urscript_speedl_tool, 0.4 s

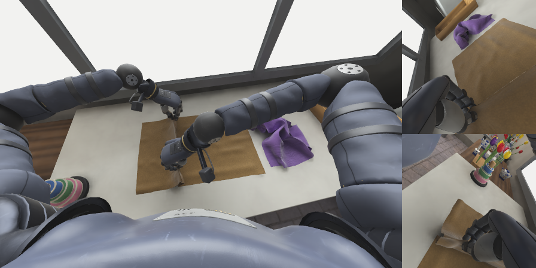R -80 452 150, 2 100 1, -99 2 -12, 0, tips 15 44 124, 20 58 125, 4 54 127, -13 49 121, -28 52 109. L -113 451 367, -1 100 0, -99 -1 -16, 0, tips 15 -37 124, 21 -51 126, 3 -49 127, -13 -47 122, -28 -49 109. Base. Head 3 58. Camera 534, 0 85 53, 100 0 0

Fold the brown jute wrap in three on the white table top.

speedl(in_tool([-0.002, -0.114, -0.123, 0.00, 0.02, -0.02]), a=5) # right
rq_move(255) # right
set_thumb([0.000, 0.000, 0.000]) # right
set_index([0.000, 0.000, 0.000]) # right
set_middle([0.000, 0.000, 0.000]) # right
set_ring([0.000, 0.000, 0.000]) # right
set_little([0.000, 0.000, 0.000]) # right
speedl(in_tool([-0.002, -0.113, -0.125, 0.00, 0.00, 0.00]), a=5) # left
rq_move(255) # left
set_thumb([0.000, 0.000, 0.000]) # left
set_index([0.000, 0.000, 0.000]) # left
set_middle([0.000, 0.000, 0.000]) # left
set_ring([0.000, 0.000, 0.000]) # left
set_little([0.000, 0.000, 0.000]) # left
set_base([0.000, 0.000, 0.000])
set_head([0.00, 0.00])
